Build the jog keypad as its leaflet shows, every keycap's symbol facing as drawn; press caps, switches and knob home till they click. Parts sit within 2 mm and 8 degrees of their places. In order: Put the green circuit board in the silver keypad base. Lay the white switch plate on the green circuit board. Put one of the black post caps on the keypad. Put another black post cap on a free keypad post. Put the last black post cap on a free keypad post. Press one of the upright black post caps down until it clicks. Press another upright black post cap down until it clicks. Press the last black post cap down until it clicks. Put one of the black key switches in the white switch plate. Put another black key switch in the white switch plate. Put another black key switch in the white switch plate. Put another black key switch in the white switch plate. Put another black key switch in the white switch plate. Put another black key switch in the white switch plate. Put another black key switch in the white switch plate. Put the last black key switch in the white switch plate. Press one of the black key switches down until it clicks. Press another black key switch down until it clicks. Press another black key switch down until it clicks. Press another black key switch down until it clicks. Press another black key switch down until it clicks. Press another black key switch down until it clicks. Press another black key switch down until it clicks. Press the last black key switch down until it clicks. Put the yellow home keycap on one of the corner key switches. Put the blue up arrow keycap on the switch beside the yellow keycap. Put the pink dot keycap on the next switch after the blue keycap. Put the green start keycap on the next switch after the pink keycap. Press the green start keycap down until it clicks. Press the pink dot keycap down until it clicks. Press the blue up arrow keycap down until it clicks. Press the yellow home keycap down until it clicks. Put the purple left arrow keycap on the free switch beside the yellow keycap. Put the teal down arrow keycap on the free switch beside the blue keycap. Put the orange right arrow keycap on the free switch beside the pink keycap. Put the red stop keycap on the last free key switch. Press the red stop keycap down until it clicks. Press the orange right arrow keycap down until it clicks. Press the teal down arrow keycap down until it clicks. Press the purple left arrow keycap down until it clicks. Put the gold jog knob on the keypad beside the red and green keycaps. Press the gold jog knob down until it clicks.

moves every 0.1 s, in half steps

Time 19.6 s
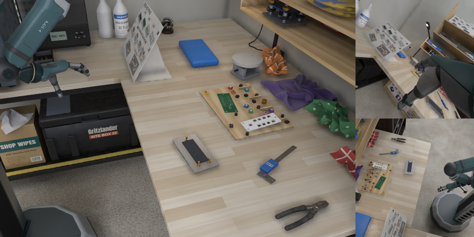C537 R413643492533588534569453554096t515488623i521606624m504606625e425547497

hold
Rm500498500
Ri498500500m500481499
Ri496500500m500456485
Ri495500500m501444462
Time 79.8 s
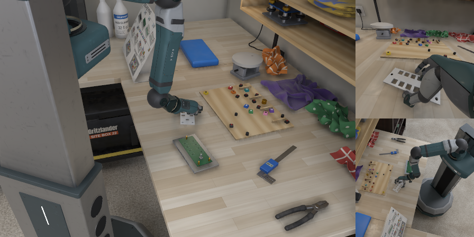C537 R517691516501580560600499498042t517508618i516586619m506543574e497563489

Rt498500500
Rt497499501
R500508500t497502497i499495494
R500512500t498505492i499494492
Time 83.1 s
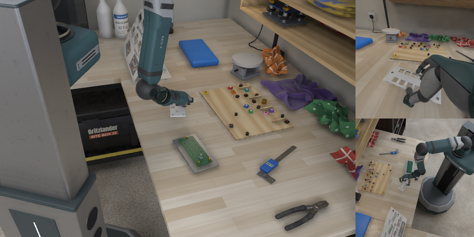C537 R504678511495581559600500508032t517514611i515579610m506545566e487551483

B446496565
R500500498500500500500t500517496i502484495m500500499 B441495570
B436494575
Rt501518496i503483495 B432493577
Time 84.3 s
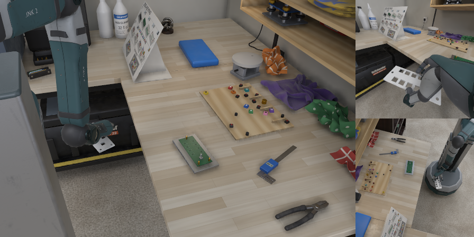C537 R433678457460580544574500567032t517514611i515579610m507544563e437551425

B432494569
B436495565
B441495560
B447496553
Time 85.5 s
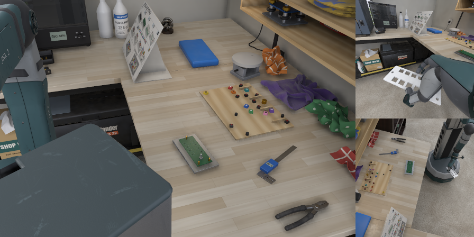C537 R416678409447580528546500589032t517514611i515579610m507544563e430551381

hold
hold
hold
hold
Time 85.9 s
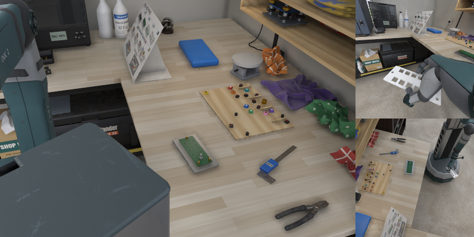C537 R415678410447580528546500589032t517514611i515579610m507544563e430551381

hold
hold
hold
R511478503500502500500 B500500500
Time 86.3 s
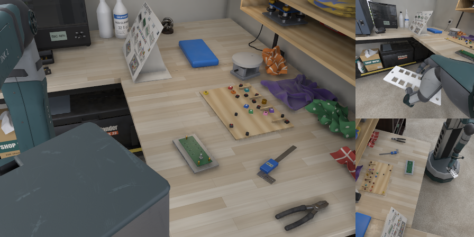C537 R415678410447581527546500589032t517514611i515579610m507544563e429551381

R525460510500506500500
R556460525500514500500
R583476535498522500500
R601488543498526500500
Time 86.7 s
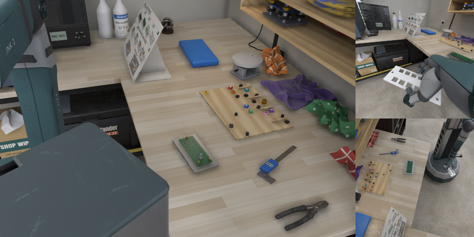C537 R425672414450581532554500584032t517514611i515579610m507544563e437543382

R606496544500524498500
R608500544500524498500
R608500544500524498500
R608498546500524500500
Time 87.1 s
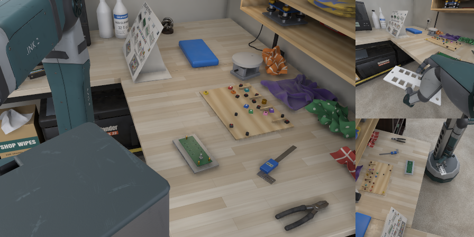C537 R446671423456581539568501574032t517514611i515579610m507544563e452542383

R609498543500522498500
R609498543500520498500
R608500544500520498500
R608500544498520500500
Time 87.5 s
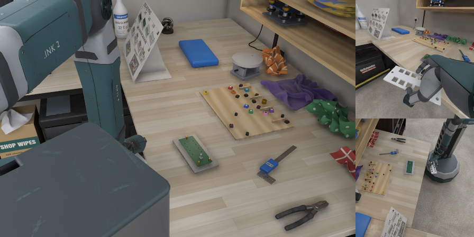C537 R468671433463581545578501563032t517514611i515579610m507544563e465542381

R609500541498518500500
R609498541500518498500
R609498541500516498500
R609498543500516498500
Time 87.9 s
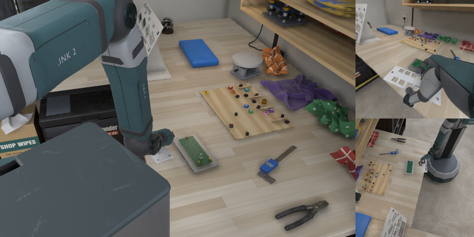C537 R487671441468582548584501554032t518514611i515579610m507544563e475545378

R609498543500514500500
R607498542500514500500
R607498542500514500500
R607500542500512498500
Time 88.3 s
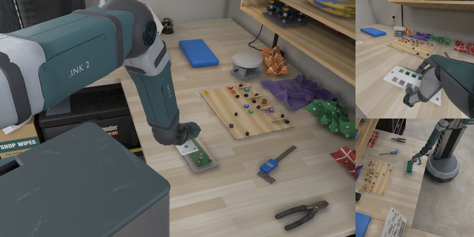C537 R511671451473582551590502544032t518514611i515579610m507544563e483551374

R602498539500510498500
R581498529500508500500
R556498519500506500500
R535498510
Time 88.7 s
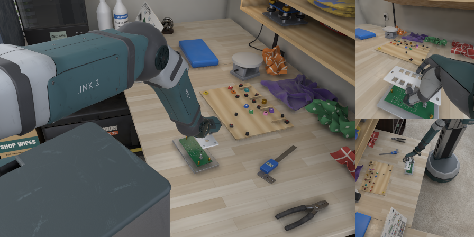C537 R527671458477582552592502538032t517514611i515579610m507544563e487559371

R522500505500502500500
R511500503
R507500502
hold
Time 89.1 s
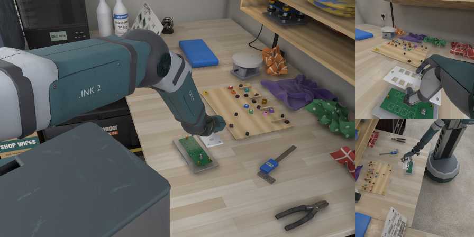C537 R530671459477582552593502537032t517514611i515579610m507544563e488561370

hold
hold
R483510490500496498500
R467522481499492496500
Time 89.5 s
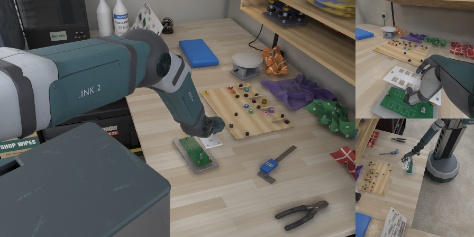C537 R528672458477583551592501539032t517514611i515579610m507544563e488561370

R457528478499492494500
R458528481499492496500
R472526488500494498500
R486524495
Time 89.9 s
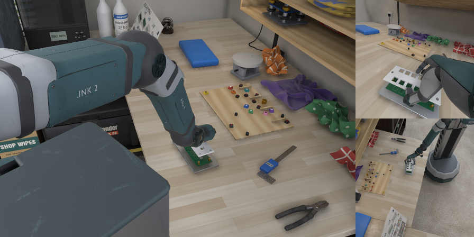C537 R522678455477584550590499543032t517514611i515579610m507544563e486562371

R498520499
R500516500
R500514500
R500510500
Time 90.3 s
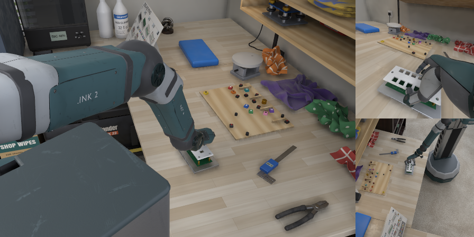C537 R522681455477584550590499543032t518514611i515579610m507544563e485566371

R500510500
R500508500
R500506500
R500506500
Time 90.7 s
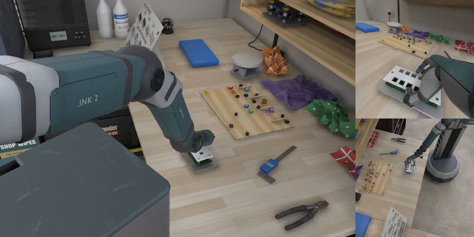C537 R522683455477584550590499543032t517514611i515579610m507544563e485568370

R500508498
R500508498
R500508500
R502508500
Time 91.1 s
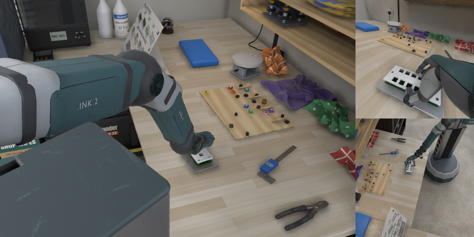C537 R522685455477584550590499543032t517514611i515579610m507544563e485570370

R500508500
R500510500
R500508500
R500508500
